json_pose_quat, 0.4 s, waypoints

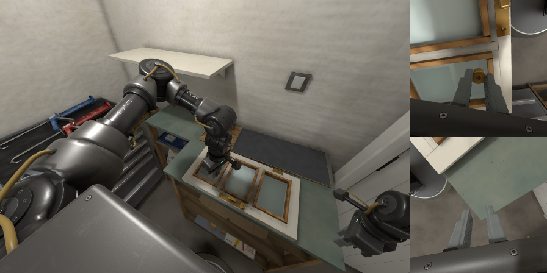R 405 -279 111, 0 0 -100, 92 -39 0, 22. L 437 160 89, 0 0 -100, -93 38 0, 19. Base. Head 29 43. Camera 123 40 623, 64 35 -68, 48 -88 0
{"right": {"position": [0.405, -0.279, 0.111], "rotation": [0.001, 0.835, 0.551, 0.000], "gripper": 0.022}, "left": {"position": [0.437, 0.160, 0.089], "rotation": [0.002, -0.557, 0.830, -0.001], "gripper": 0.019}, "base": [0.000, 0.000, 0.000], "head": [0.500, 0.750]}

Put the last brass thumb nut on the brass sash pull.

{"right": {"position": [0.405, -0.280, 0.111]}, "left": {"position": [0.408, 0.125, 0.090], "rotation": [-0.002, -0.823, 0.569, 0.000], "gripper": 0.000}, "base": [0.000, 0.000, 0.001]}
